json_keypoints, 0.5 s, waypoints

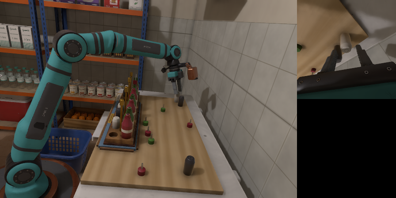R 777 404 89, 29 -17 -94, 50 87 0, 50. Camera 603 -657 472, 0 92 -39, 99 4 9
{"arm": {"points": [743.1, 423.9, 202.5, 759.9, 373.5, 89.3, 794.9, 434.6, 89.2]}}

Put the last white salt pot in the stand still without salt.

{"arm": {"points": [743.0, 423.9, 181.8, 759.7, 373.5, 68.6, 794.7, 434.6, 68.5]}}
